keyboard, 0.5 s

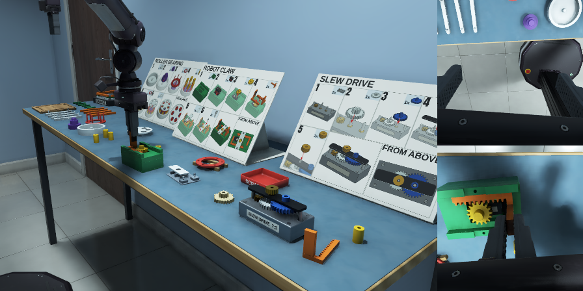R -255 280 1083, 1 100 0, -69 0 73, 8. L -648 -8 1549, 0 100 0, 51 0 -86, 110. Base. Camera 375, 0 29 96, 100 0 0

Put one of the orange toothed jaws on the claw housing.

R> f1 z15
